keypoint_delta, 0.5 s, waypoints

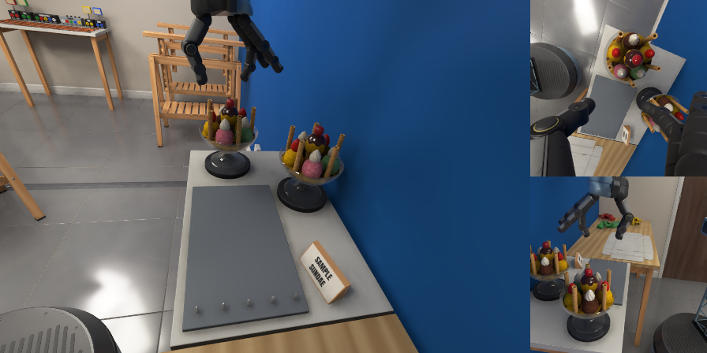R -76 145 582, 6 100 3, 88 -7 46, 80, tips 0 -53 176, 30 121 160, 0 50 178, -30 124 157. Camera 462, 7 59 81, 99 -12 0

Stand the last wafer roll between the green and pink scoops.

done
